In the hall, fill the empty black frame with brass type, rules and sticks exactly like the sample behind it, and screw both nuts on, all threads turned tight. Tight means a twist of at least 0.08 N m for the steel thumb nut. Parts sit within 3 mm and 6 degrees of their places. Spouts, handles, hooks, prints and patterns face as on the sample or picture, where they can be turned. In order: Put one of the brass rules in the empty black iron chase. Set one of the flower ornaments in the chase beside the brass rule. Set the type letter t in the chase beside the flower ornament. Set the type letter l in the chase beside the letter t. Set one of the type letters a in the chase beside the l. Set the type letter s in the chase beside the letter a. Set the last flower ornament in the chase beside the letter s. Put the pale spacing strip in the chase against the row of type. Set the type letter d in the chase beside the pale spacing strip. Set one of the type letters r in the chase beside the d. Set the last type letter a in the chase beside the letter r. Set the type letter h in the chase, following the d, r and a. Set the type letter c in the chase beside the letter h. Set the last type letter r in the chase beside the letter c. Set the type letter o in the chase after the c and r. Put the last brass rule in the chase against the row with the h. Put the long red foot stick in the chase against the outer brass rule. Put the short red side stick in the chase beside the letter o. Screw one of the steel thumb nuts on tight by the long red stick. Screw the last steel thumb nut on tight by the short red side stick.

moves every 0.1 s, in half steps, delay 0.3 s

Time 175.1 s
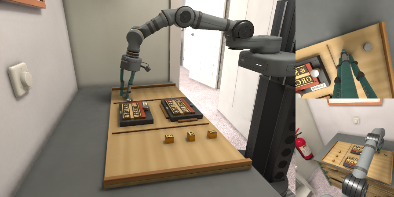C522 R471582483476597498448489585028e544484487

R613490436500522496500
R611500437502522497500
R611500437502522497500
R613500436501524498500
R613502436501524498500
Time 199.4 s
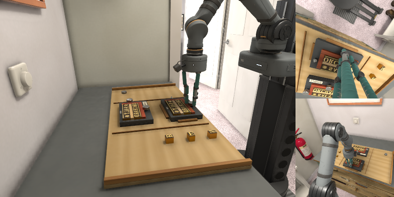C522 R545579443500600500590500457028e584462453

R500500500500556500500
R500500500500546500500
R500500500500528500500
hold
hold
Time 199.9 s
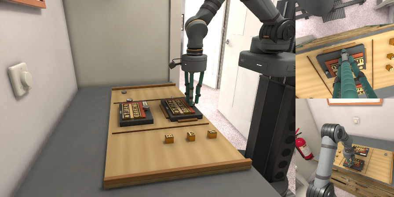C522 R545579443500600499554499416028e585463453

R500500500500502500510
R500500500500502500509
hold
hold
R500498500
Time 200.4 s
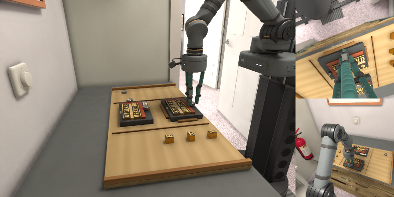C522 R545579443500600499550499413032e585463453

R497488501
R493476505499498502500
R475476520501490503500
R455484538501484503500
R429494558501476505500
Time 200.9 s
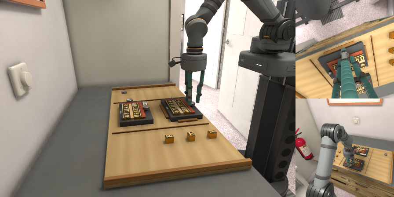C522 R544576443500600499550499413037e585461453

R411498573500468507500
R403500580502464508500
R400500581502464508500
R399500582502464508500
R399500582504464509500
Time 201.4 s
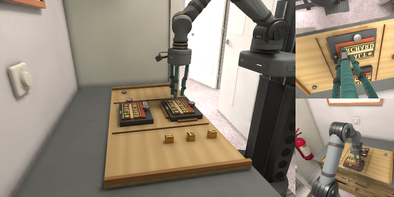C522 R525574459495600500570504428037e574464464

R399502582503464511500
R399504582503464511500
R399510582506464510500
R399518582506464510500
R398524580506464510500
